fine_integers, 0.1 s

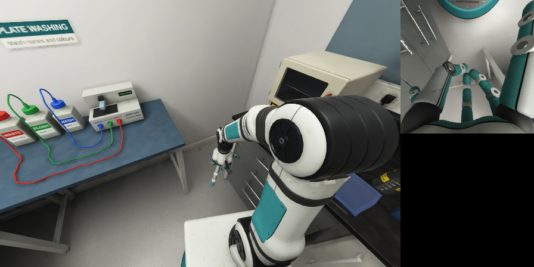R 415 6 809, 0 0 -100, 79 61 0, 7, tips 0 -11 147, 113 -37 129, 7 9 147, -7 9 147, -112 -37 130. Base. Head -8 45. Camera 22 175 1480, 70 -10 -71, -14 -99 0
41505,574,80887,13864,28142,-16,715,0,-1130,14663,11289,-3679,12891,723,915,14661,-739,914,14652,-11233,-3660,12966,0,0,0,-1405,7846

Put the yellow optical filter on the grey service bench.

41555,542,78762,13862,28138,-9,666,0,-1189,14677,11279,-3712,12899,646,978,14686,-728,978,14671,-11257,-3677,12941,-3,6,-1,-1411,7848
